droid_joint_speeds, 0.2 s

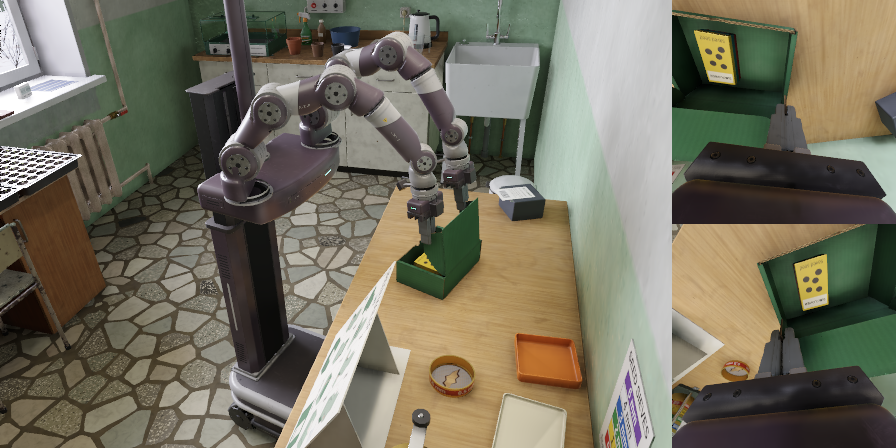R joints -25 35 27 77 -8 35 47, 500 -7 176, 13 -3 -99, 26 97 0, 6. L joints 2 35 20 90 5 23 -19, 528 200 175, 19 -3 -98, 21 98 1, 2. Torso joints 787. Base. Camera 891 -1124 947, -44 73 -52, 87 49 -5

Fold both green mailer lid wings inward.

[-0.06, -0.01, 0.06, 0.07, 0.00, -0.04, 0.08, 1.00, -0.09, 0.07, -0.02, -0.01, -0.26, 0.17, 0.92, 1.00, 0.000, 0.000, 0.000, 0.00]
